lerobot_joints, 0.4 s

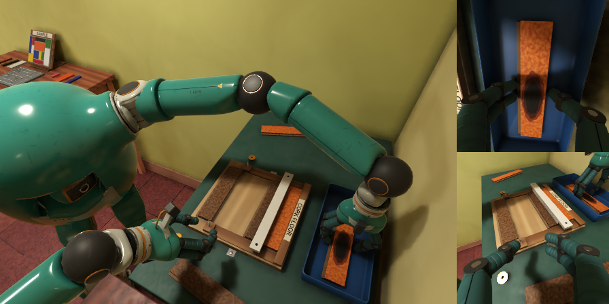R joints 102 21 -51 97 83 -63 76, 399 247 82, -18 77 -62, 97 22 0, 38, tips 0 -29 145, 12 27 146, -12 27 146. L joints -51 137 60 48 125 -80 -158, 557 536 9, -5 -3 -100, 84 53 -6, 50, tips 0 34 146, 12 -33 147, -12 -33 147. Torso joints 303. Base. Camera 700 172 585, -66 34 -68, 49 87 -5
{"right_j1.pos": 101.7, "right_j2.pos": 21.0, "right_j3.pos": -51.2, "right_j4.pos": 97.3, "right_j5.pos": 83.2, "right_j6.pos": -62.5, "right_j7.pos": 75.6, "right_grip.pos": 30, "right_thumb_x.pos": 0.0, "right_thumb_y.pos": -28.6, "right_thumb_z.pos": 145.4, "right_index_x.pos": 11.5, "right_index_y.pos": 26.9, "right_index_z.pos": 146.5, "right_middle_x.pos": -11.5, "right_middle_y.pos": 27.1, "right_middle_z.pos": 146.4, "left_j1.pos": -51.4, "left_j2.pos": 136.6, "left_j3.pos": 60.0, "left_j4.pos": 48.3, "left_j5.pos": 125.0, "left_j6.pos": -80.2, "left_j7.pos": -158.1, "left_grip.pos": 40, "left_thumb_x.pos": 0.0, "left_thumb_y.pos": 33.9, "left_thumb_z.pos": 145.6, "left_index_x.pos": 11.5, "left_index_y.pos": -33.4, "left_index_z.pos": 146.9, "left_middle_x.pos": -11.5, "left_middle_y.pos": -33.5, "left_middle_z.pos": 147.1, "t1.pos": 302.5, "forward.pos": 0.0, "left.pos": 0.0, "turn_left.pos": 0.0}

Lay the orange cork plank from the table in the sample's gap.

{"right_j1.pos": 101.7, "right_j2.pos": 21.0, "right_j3.pos": -51.2, "right_j4.pos": 97.3, "right_j5.pos": 83.2, "right_j6.pos": -62.5, "right_j7.pos": 75.7, "right_grip.pos": 30, "right_thumb_x.pos": 0.0, "right_thumb_y.pos": -28.7, "right_thumb_z.pos": 145.4, "right_index_x.pos": 11.5, "right_index_y.pos": 27.2, "right_index_z.pos": 146.5, "right_middle_x.pos": -11.5, "right_middle_y.pos": 27.2, "right_middle_z.pos": 146.3, "left_j1.pos": -49.2, "left_j2.pos": 136.2, "left_j3.pos": 59.9, "left_j4.pos": 48.0, "left_j5.pos": 124.3, "left_j6.pos": -82.5, "left_j7.pos": -157.9, "left_grip.pos": 41, "left_thumb_x.pos": 0.0, "left_thumb_y.pos": 34.6, "left_thumb_z.pos": 145.6, "left_index_x.pos": 11.5, "left_index_y.pos": -34.5, "left_index_z.pos": 147.0, "left_middle_x.pos": -11.5, "left_middle_y.pos": -34.4, "left_middle_z.pos": 147.1, "t1.pos": 302.5, "forward.pos": 0.1, "left.pos": 0.1, "turn_left.pos": 0.0}
